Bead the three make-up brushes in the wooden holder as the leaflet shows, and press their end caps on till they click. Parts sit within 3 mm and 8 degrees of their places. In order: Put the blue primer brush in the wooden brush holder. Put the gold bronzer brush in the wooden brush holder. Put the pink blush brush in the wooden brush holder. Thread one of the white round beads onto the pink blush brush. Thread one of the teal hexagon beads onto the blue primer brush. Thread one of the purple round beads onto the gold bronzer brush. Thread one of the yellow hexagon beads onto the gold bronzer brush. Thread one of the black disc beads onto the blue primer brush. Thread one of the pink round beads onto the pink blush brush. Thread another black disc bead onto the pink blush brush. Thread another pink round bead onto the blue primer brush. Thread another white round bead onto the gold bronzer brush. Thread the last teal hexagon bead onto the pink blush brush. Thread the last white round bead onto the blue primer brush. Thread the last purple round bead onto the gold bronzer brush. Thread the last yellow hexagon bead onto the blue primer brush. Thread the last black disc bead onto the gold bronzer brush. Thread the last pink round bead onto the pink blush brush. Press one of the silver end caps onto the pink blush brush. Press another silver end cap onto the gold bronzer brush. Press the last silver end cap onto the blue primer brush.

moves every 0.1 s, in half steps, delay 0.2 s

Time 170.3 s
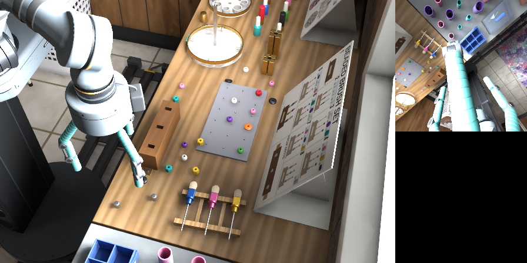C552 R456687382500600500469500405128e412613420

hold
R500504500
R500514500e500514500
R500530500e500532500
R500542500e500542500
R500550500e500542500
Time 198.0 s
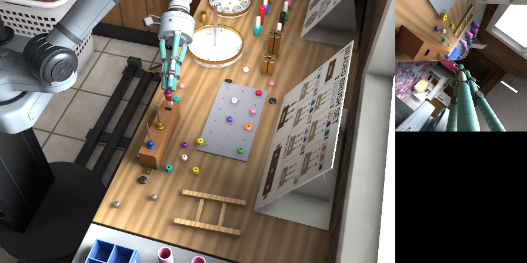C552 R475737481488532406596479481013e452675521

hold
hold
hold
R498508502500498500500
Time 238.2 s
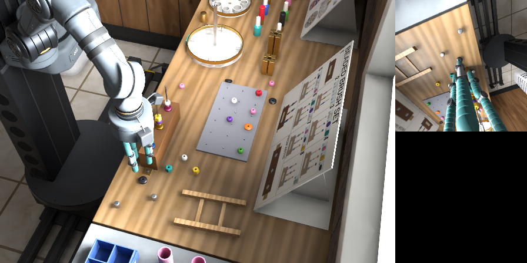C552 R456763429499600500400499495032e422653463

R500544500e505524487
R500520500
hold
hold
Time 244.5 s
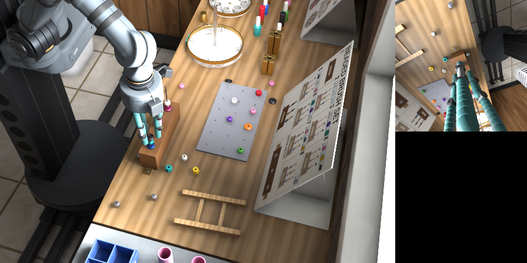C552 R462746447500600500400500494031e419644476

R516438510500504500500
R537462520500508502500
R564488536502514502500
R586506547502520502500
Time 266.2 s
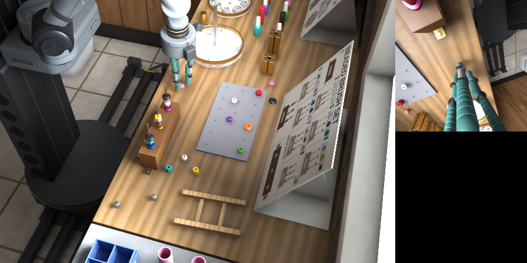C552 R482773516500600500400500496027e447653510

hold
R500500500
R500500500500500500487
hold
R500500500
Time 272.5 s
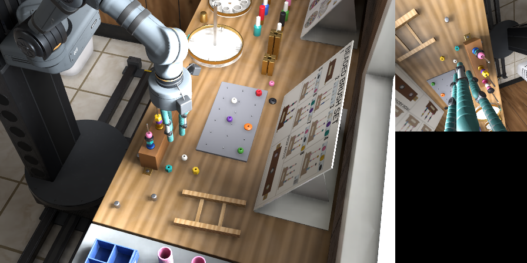C552 R482755447499600501400499496025e437655473

R508562500
R502540498
R500518500
hold
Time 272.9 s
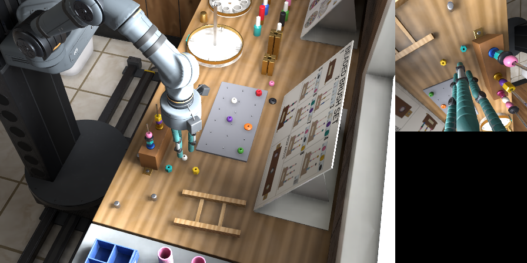C552 R484768447500600500400500496025e442661470

R500500500
hold
R500502500
R498512500
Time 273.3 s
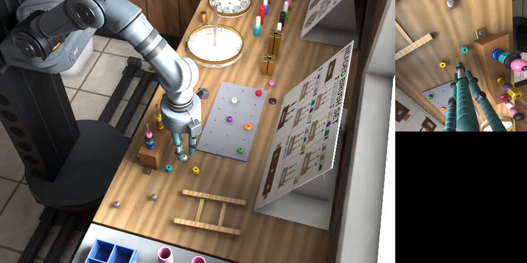C552 R484769447500600500400500496025e442662470

R498524500
R498528498
R500526500
R500516500
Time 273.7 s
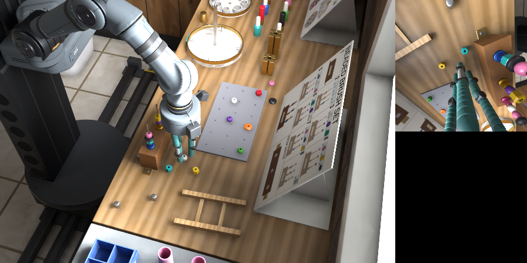C552 R484773446500600500400500496025e443664469

hold
hold
R500500500500500500488
hold
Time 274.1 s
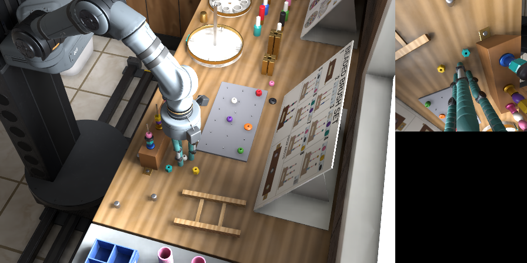C552 R484775446500600500400500496025e444665469

hold
hold
R500496500
R500480500
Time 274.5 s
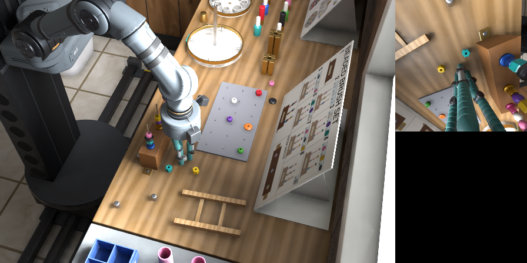C552 R484775446500600500400500496016e444665469

R498460502
R495430505
R490408510
R482398517
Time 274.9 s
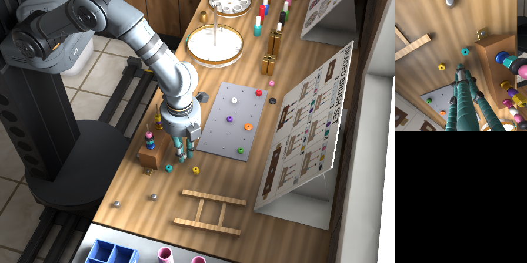C552 R484769447501600500400501496016e441659471

R477396524
R471396531
R464402535
R458410542e444464533
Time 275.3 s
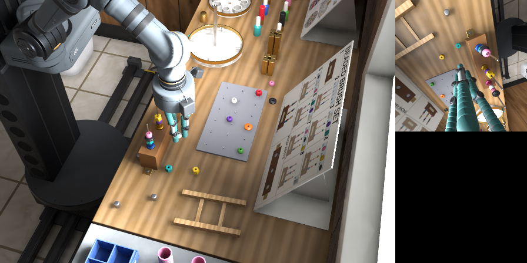C552 R479744452501600499400501496016e430647478

R456424544
R459458538
R469494532
R481520521
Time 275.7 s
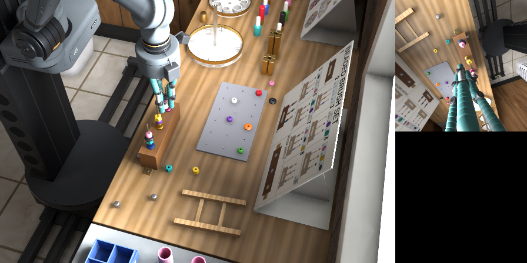C552 R470728460501600499400501496016e418640485

R494530509
R500522502
hold
hold
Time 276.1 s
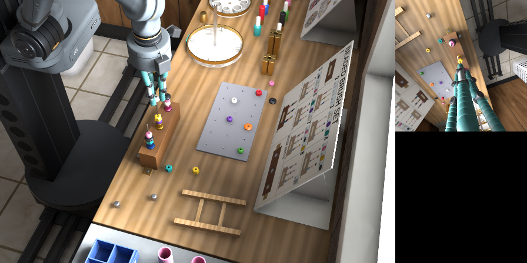C552 R468733463500600500400500496016e417640486

hold
R498506500
R496512499
R496516499
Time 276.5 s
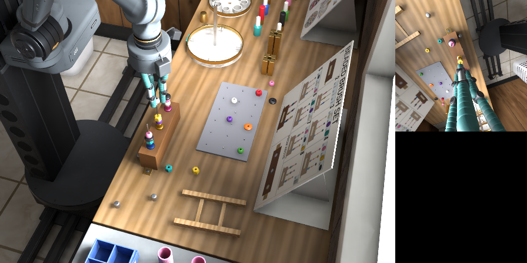C552 R468733463500600500400500496016e417640486

R498518500
R500530500
R502540500
R500544500
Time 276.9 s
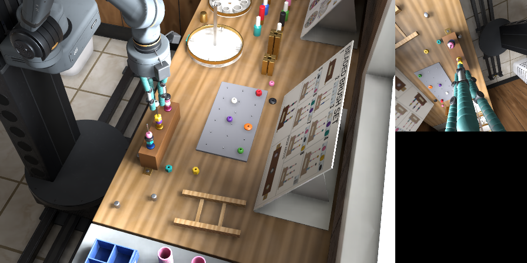C552 R467737463500600500400500496016e418641485

R500538500
R500524500
R500510500500500500510
R500502500500500500509
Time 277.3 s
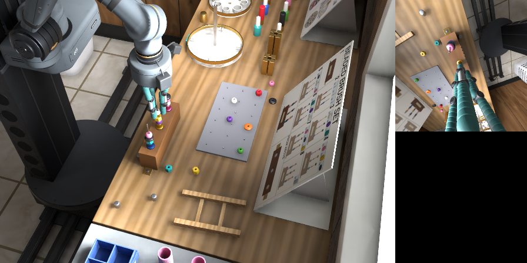C552 R467746463500600500400500496016e421643483

R500500500
hold
hold
hold
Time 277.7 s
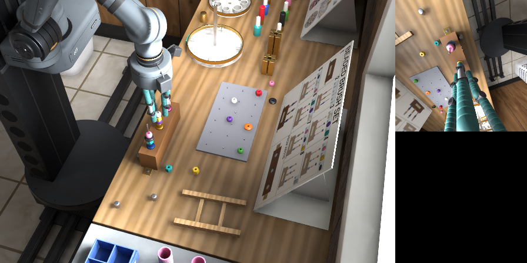C552 R467747463500600500400500496025e421643483

R500482500
R500458500500500500503
R500430500
R500408500
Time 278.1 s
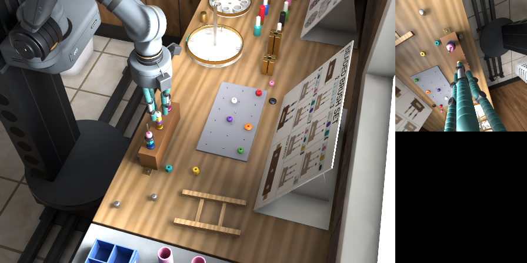C552 R467740463500600500400500496028e419641484

R500396500
R500392500
R500392500
R503398496
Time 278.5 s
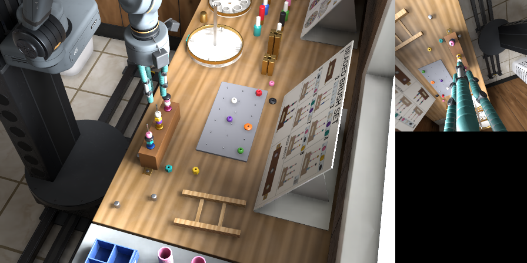C552 R467720463501600500400501496028e414638488

R505420487502502502500
R509454475501504504500
R513502460501506504500
R517544450501508504500e531522461
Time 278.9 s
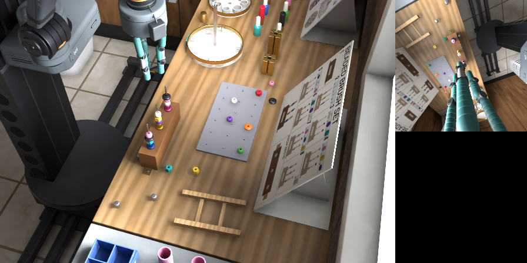C552 R468703459500600501400500498028e417638487

R517574446502508502500
R515592448502508502500
R514600454502508502500
R513604458502508500500
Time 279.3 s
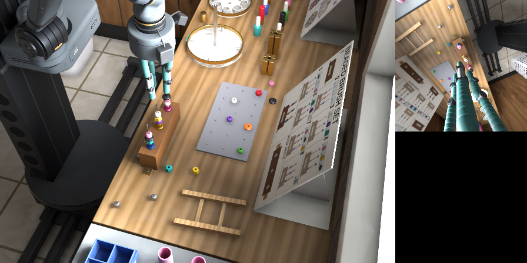C552 R472720448497600503400497504028e424643479

R510604461500508500500
R507606465500508500500
R506608471500508500500
R505608477500508500500
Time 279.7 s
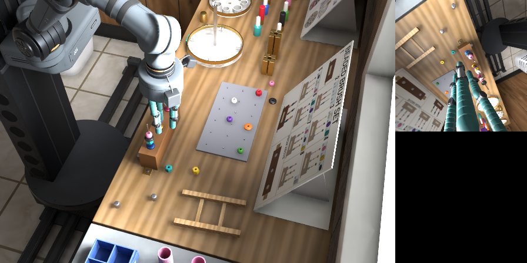C552 R474740441495600504401495509028e431651471

R504604482
R501598488498504500500
R499576496e512536484
R500550500500502498500
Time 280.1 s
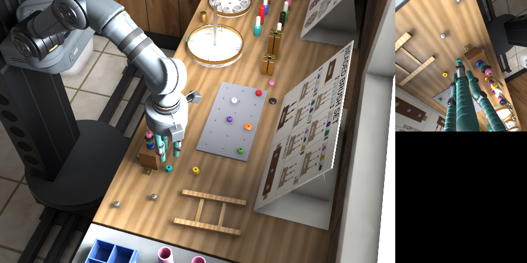C552 R474762437494600505401493513028e437661464

R498522500
hold
hold
hold
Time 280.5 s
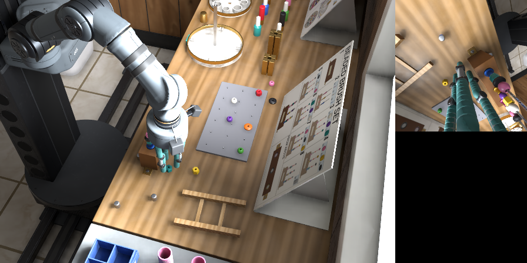C552 R474769437495600505401494514028e437664463

hold
R500514502
R499528504
R497532504
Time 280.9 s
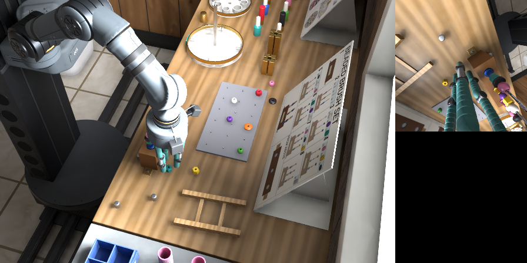C552 R474770437495600505401494514028e437664463

R498526502
R498514500
hold
R500500500
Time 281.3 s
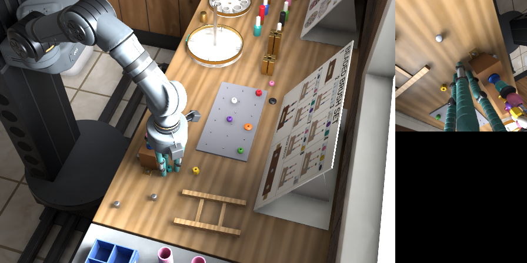C552 R473775438495600505401494514028e439667462

R500500500498500500485
hold
R500500500500500500500
hold
hold
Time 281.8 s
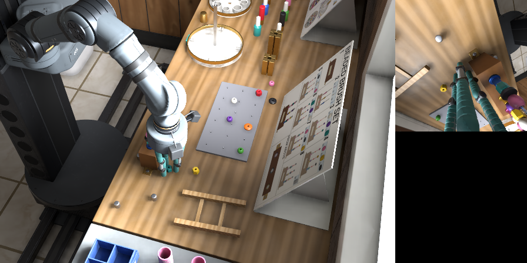C552 R473775438495600505401494514017e439667462

hold
R500496500
R500480500
R500460500
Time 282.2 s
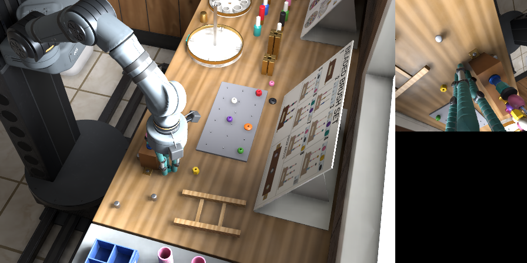C552 R473775438495600505401494514017e439667462

R500430500
R502406502
R501394516500494500500
R499396535500488500500
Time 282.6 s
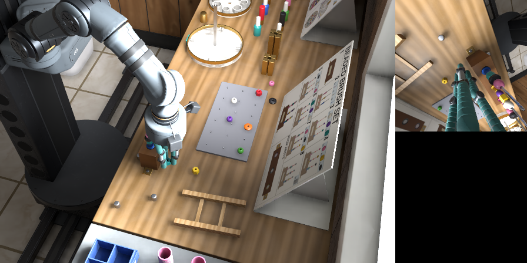C552 R474761438496600504401495514017e435659465

R498406557500484500500
R497414573498480500500
R497424583498480500500
R497432591500480498500
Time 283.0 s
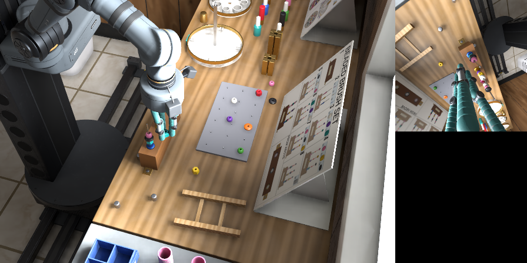C552 R473740448497600502400497503017e427647476

R498444598500478498500e465472552
R495458601500478500500e465478548
R495484591500480500500
R499512575500482498500
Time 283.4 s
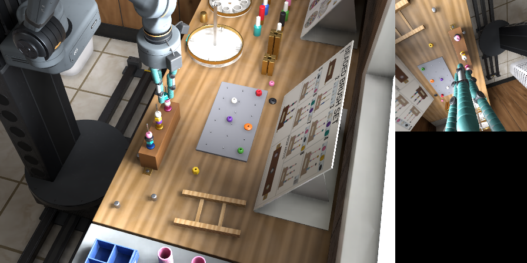C552 R473727471499600500401499485017e419640488

R500530547
R500534518500496500500
R499522504
R500508500
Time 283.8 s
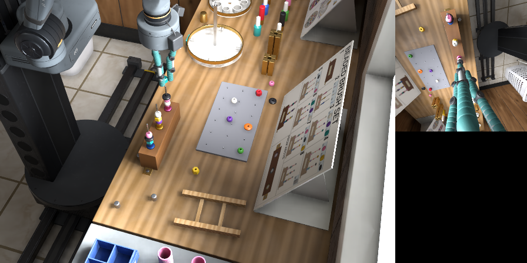C552 R473733480499600500402499479017e418639492

hold
hold
R502506500
R502516500
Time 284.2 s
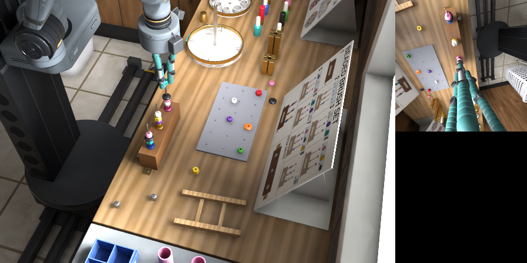C552 R473733480500600500402500479017e418639492

R502524500
R500528500
R500538500
R500544500
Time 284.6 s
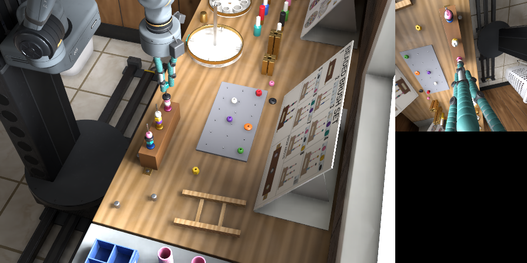C552 R473738480499600500402499479017e420640491

R500532500
R500512500500500498510
R500502500500500498508
R500500500
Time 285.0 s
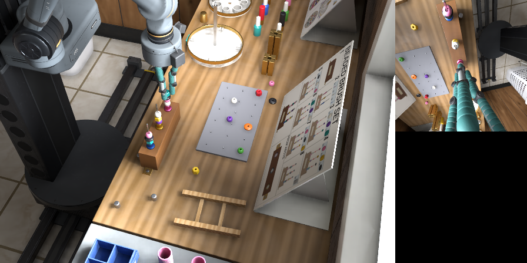C552 R473744480500600500402500479019e423642491

hold
hold
hold
R500482500
R500464500
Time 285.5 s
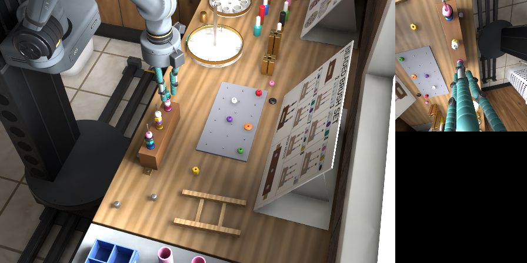C552 R473744480500600500402500479025e422642491

R504452501500498500500
R509450504500496502500
R534464513500488502500
R561486523500480500500
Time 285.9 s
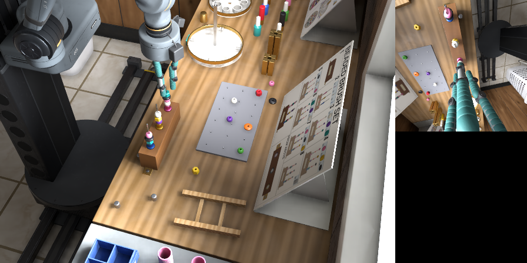C552 R473736480501600500402501478025e420640492

R580510529500474500500
R590526531500470500500
R591536533500470500500
R591542533500470500500
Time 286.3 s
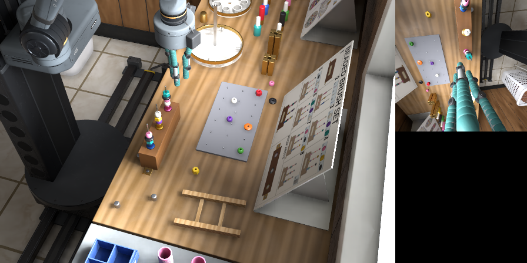C552 R489735486500600500408500460025e434644494

R587548533498470498500
R584556530498470498500
R578564529500470498500
R572570525501472496500e565562512
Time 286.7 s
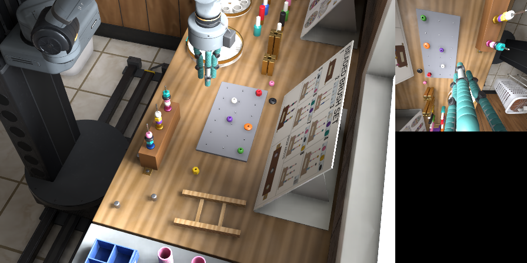C552 R506744492499600500418499443025e453654498

R557576520499476496500
R540576513499480496500
R523562507501488496500
R510542502
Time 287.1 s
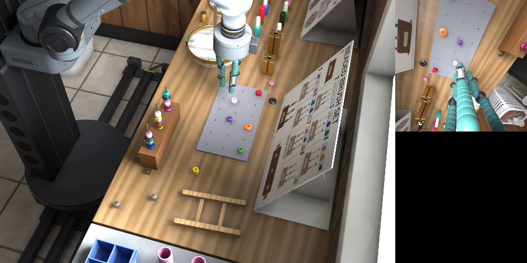C552 R521761497499600500432499427025e467667501

R502520498
hold
hold
R500500502500498500500
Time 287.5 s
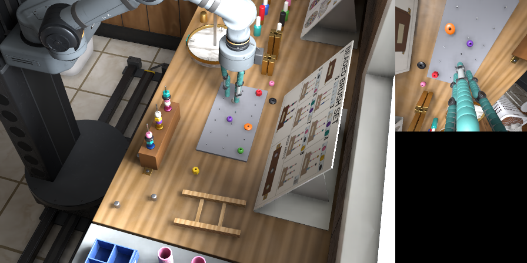C552 R522767497500600500433500426025e468670501

R500500500
hold
R500502500
R500512500
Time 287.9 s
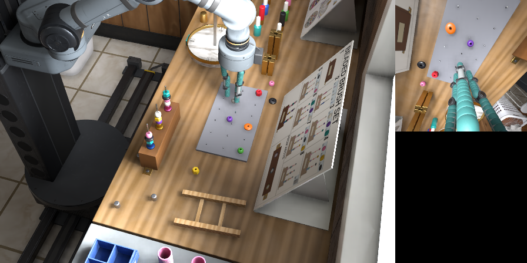C552 R522767497500600500434500425025e468670501

R500524500
R500530500
R500526500
R500514500
